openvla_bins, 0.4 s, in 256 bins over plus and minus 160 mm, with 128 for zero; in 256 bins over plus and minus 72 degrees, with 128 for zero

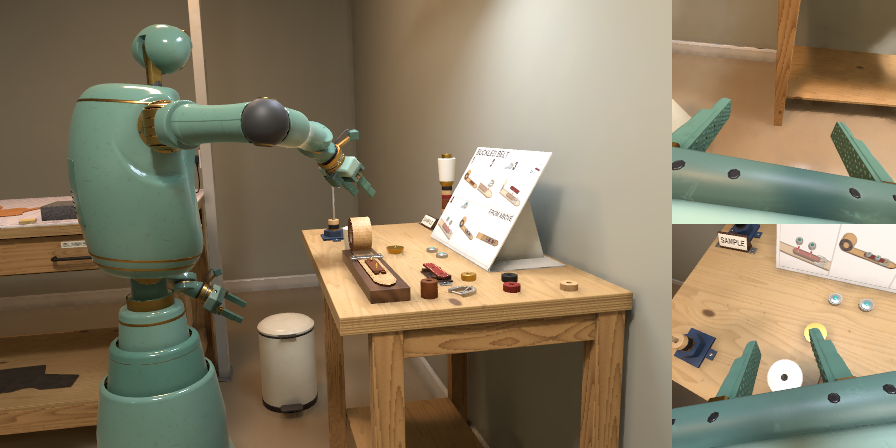R 69 -85 1452, 59 57 58, 65 10 -75, 54. L -323 296 1867, 86 47 20, 6 28 -96, 110. Base. Camera 1201, -4 -98 -17

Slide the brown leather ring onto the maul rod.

161 128 54 129 153 133 125 128 128 128 128 128 128 255 128 128 128
